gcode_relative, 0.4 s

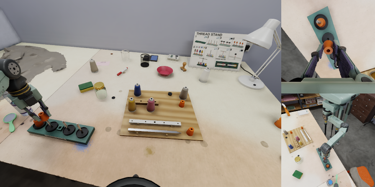R 667 392 877, 0 0 -100, 74 -67 0, 28. Base. Camera 238 -12 1346, 73 -11 -67, -15 -99 0

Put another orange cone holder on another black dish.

G91 G1 X0.2 Y-0.1 Z-54.0 A0.4 B-0.1 C0.0 S0.3
